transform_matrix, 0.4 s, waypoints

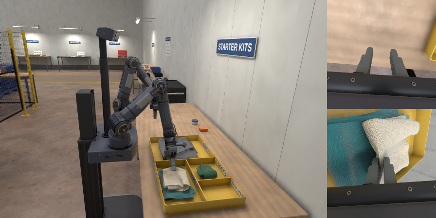R 376 -359 892, -1 -72 -69, 0 -69 72, 8. L 343 289 992, 0 0 -100, 1 -100 0, 32. Base. Camera 134 -1375 1594, 16 94 -30, 99 -16 2
right matrix: 1.000 -0.004 -0.006 0.376 -0.007 -0.695 -0.719 -0.359 -0.002 0.719 -0.695 0.892; gripper: 0.008
left matrix: 1.000 0.010 -0.001 0.343 0.010 -1.000 0.000 0.289 -0.001 0.000 -1.000 0.992; gripper: 0.032
base: 0.000 0.000 0.000

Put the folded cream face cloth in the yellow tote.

right matrix: 1.000 -0.008 -0.002 0.376 -0.007 -0.705 -0.709 -0.353 0.004 0.709 -0.705 0.884; gripper: 0.005
